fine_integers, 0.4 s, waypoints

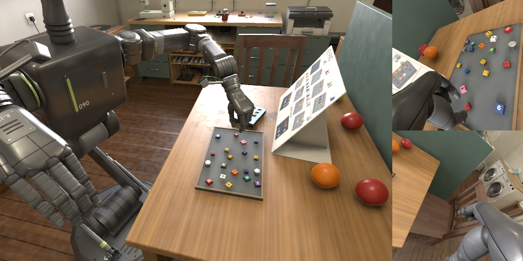R 410 -294 289, 0 0 -100, 100 0 0, 96, tips 15 -12 123, 21 106 124, 4 106 125, -13 107 122, -28 104 102. L 474 284 52, 0 0 -100, -88 47 0, 13, tips 15 -27 125, 15 -67 126, 6 -43 74, -10 -41 66, -22 -39 60. Camera 704 -387 560, -42 68 -60, 87 50 -4
40960,-29368,28902,-22208,-22199,14,9600,1493,-1202,12307,2112,10564,12424,394,10632,12533,-1255,10667,12163,-2814,10435,10223,47356,28405,5243,16201,-26898,-3,1336,1462,-2681,12459,1508,-6711,12555,595,-4323,7431,-968,-4077,6574,-2167,-3901,5957

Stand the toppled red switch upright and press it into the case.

40967,-29331,28913,-22203,-22192,3,9600,1492,-1200,12307,2112,10562,12425,393,10631,12533,-1256,10666,12164,-2815,10434,10224,47384,28335,4310,16066,-26959,-12,946,1462,-2881,12409,1508,-6511,12505,581,-4319,7436,-969,-4077,6585,-2151,-3903,5965
